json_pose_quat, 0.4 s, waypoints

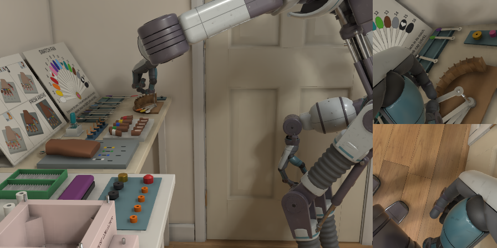R 166 -155 446, -62 -13 -77, 75 17 -63, 37, tips 21 29 153, 30 87 155, 6 87 154. L 706 229 849, 2 6 -100, -100 6 -2, 0, tips 24 -46 133, 27 -70 136, 9 -55 86. Base. Camera -383 1488 1204, 55 -79 -28, -82 -57 -2
{"right": {"position": [0.166, -0.155, 0.446], "rotation": [0.215, -0.589, -0.735, 0.258], "gripper": 0.037, "thumb": [0.021, 0.029, 0.153], "index": [0.030, 0.087, 0.155], "middle": [0.006, 0.087, 0.154]}, "left": {"position": [0.706, 0.229, 0.849], "rotation": [0.030, -0.686, 0.727, 0.016], "gripper": 0.000, "thumb": [0.024, -0.046, 0.133], "index": [0.027, -0.070, 0.136], "middle": [0.009, -0.055, 0.086]}, "base": [0.000, 0.000, 0.000]}

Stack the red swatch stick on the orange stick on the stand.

{"right": {"thumb": [0.022, 0.029, 0.153], "index": [0.030, 0.087, 0.154]}, "left": {"position": [0.706, 0.229, 0.847], "thumb": [0.024, -0.048, 0.132], "index": [0.027, -0.069, 0.135]}}
